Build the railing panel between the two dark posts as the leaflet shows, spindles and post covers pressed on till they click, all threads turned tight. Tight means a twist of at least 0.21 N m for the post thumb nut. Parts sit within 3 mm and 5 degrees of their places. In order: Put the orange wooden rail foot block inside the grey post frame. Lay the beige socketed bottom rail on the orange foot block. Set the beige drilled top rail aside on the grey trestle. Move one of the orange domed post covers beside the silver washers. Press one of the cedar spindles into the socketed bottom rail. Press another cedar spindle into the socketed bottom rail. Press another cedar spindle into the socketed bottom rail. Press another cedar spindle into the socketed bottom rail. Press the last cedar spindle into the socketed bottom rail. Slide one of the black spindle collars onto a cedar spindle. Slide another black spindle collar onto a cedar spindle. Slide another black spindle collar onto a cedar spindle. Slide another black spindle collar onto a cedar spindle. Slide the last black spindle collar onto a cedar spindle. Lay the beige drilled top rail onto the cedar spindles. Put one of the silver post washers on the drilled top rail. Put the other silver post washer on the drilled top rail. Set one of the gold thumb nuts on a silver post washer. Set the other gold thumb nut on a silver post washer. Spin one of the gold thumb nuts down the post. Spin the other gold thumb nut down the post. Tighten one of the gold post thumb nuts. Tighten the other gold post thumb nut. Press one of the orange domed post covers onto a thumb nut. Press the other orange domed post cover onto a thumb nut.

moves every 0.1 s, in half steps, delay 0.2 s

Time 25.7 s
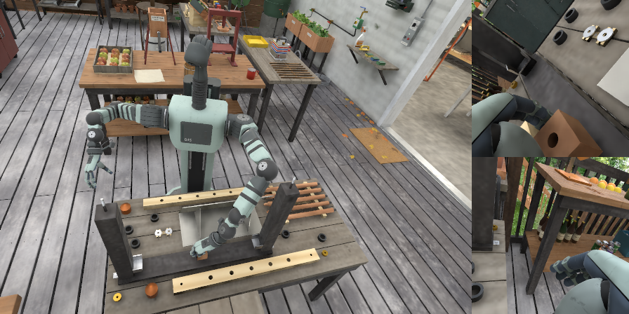C543 R382737441545587479459500409080t513490603i518589604m503590605r489590602e373708539 L501775382500600501597499525041t513489605i520436605m505436606r491464547e560683429

L501510502
L501510502t501478496
L503510501
L503510501t501480497i499511498m500509498
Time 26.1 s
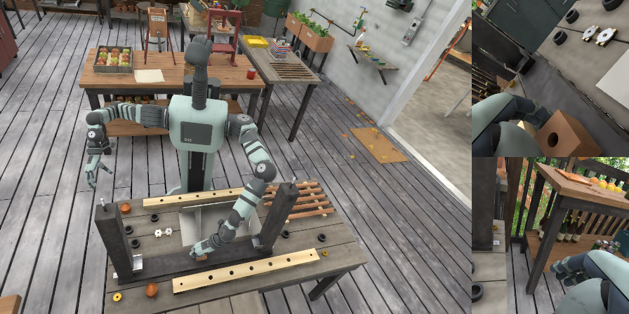C543 R382737441545587479459500409080t513490603i518589604m503590605r489590602e373708539 L501777382499600504597500525040t513489605i520436605m505436605r491464547e559685428

L501510502t501481497i499510498
L501510502t501482497m499508498
L501510502
L503510501
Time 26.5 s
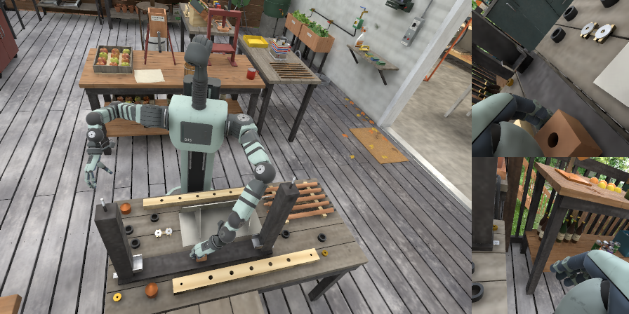C543 R382737441545587479459500409080t513490603i518589604m503590605r489590602e373708539 L501780382499600504597500526041t513489605i520436605m506436605r491464547e559687428

L503508501t501479496m500509497
L502504504t502477496i499512498m500510497
hold
L501500502t502476495m500510497
